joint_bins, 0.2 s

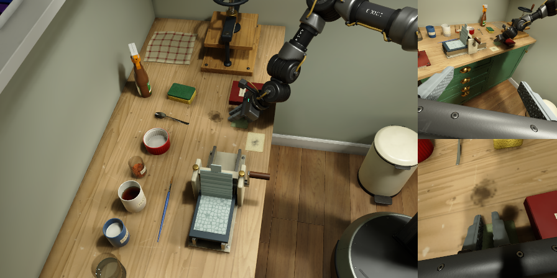R joints 31 85 -73 100 -15 -44 -52, 426 -691 16, 49 -49 -72, -71 -71 0, 16. L joints 65 47 -49 128 -51 10 -96, 445 73 331, 8 -92 -39, -100 -7 -4, 110. Torso joints 846. Camera 924 23 1068, -28 -52 -81, -83 55 -7

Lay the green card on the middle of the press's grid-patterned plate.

125 130 126 136 131 122 130 38 128 128 128 128 128 128 128 255 128
